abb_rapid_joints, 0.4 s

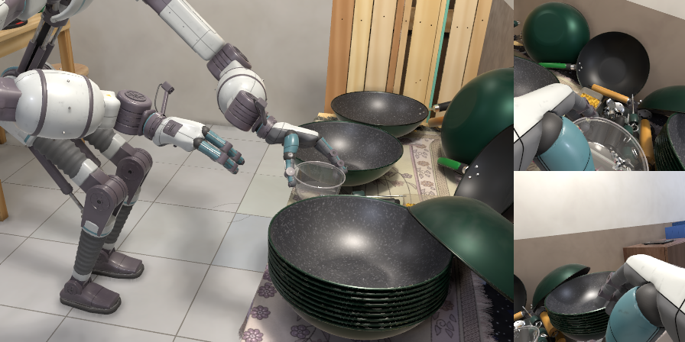R joints 10 78 -14 133 -25 -59 145, 613 -403 794, 72 26 -64, 59 -73 36, 50, tips 22 23 153, 30 94 155, 6 93 155. L joints 78 7 -74 88 -11 -72 136, 797 -245 701, 49 -59 -64, -77 -63 0, 118, tips 20 14 151, 30 -129 153, 5 -121 154. Torso joints 344. Base. Camera 923 -1478 1347, -20 87 -46, 97 23 2
T_ROB_R: MoveAbsJ [10.1,77.8,-13.9,133.2,-25.3,-58.6,145.2], vmax, fine, tool0;
T_ROB_R: g_MoveTo 50.3;
T_ROB_R: Set_thumb [21.5,22.9,153.1];
T_ROB_R: Set_index [29.7,93.6,154.9];
T_ROB_R: Set_middle [5.9,93.5,154.7];
T_ROB_L: MoveAbsJ [77.9,7.3,-74.1,88.2,-10.9,-72.2,136.4], vmax, fine, tool0;
T_ROB_L: g_MoveTo 118.1;
T_ROB_L: Set_thumb [20.4,13.5,150.7];
T_ROB_L: Set_index [29.7,-129.3,153.1];
T_ROB_L: Set_middle [5.4,-120.6,154.4];
Set_torso [344.3];
Set_base [0.0,0.0,0.0];

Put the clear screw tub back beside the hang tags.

T_ROB_R: MoveAbsJ [10.1,77.8,-13.9,133.1,-25.3,-58.5,145.2], vmax, fine, tool0;
T_ROB_R: g_MoveTo 50.5;
T_ROB_R: Set_thumb [21.8,23.5,153.2];
T_ROB_R: Set_index [30.4,93.7,154.7];
T_ROB_R: Set_middle [5.9,93.6,154.8];
T_ROB_L: MoveAbsJ [76.8,-1.1,-77.4,76.3,-15.1,-69.7,141.5], vmax, fine, tool0;
T_ROB_L: g_MoveTo 103.9;
T_ROB_L: Set_thumb [21.4,11.5,151.7];
T_ROB_L: Set_index [30.0,-126.2,154.0];
T_ROB_L: Set_middle [6.2,-116.7,154.9];
Set_base [-0.1,0.0,0.0];
